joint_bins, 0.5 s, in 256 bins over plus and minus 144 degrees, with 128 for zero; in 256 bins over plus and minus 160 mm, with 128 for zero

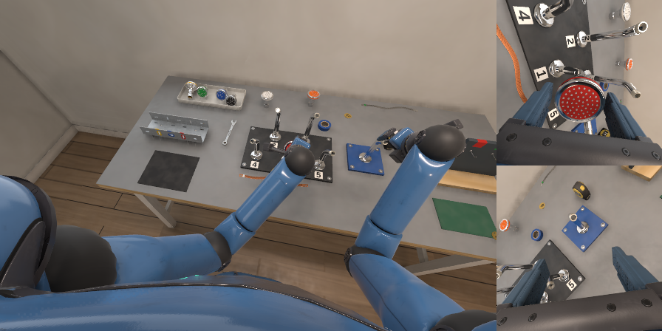R joints 16 21 124 0 -108 -155, 572 -354 286, 59 -16 -79, -57 -78 -26, 94. L joints -39 18 104 -26 -85 -77, 579 -58 198, 71 0 -71, 67 -33 67, 76. Torso joints 686. Base. Camera 99 13 799, 54 10 -84, 19 -98 0

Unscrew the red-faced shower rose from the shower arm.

128 128 128 128 128 128 255 128 128 128 128 128 99 149 128 128 128 128
